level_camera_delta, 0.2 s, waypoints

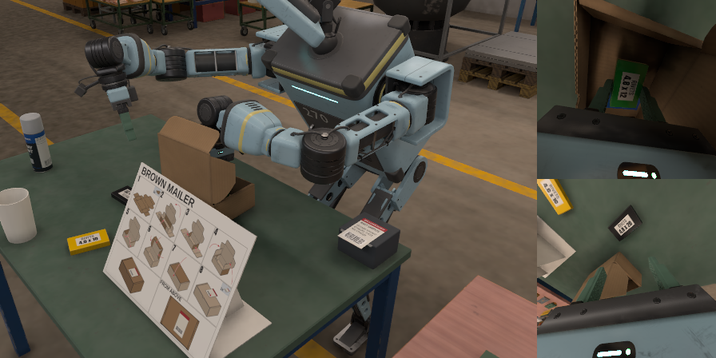R -362 547 1190, 20 97 -15, -34 22 91, 74. L -151 673 1118, -10 98 -14, -62 -17 -77, 48. Base. Camera 727, 0 50 87, 100 0 0

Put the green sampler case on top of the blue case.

R500500500 L477500518496500495490 B500500500
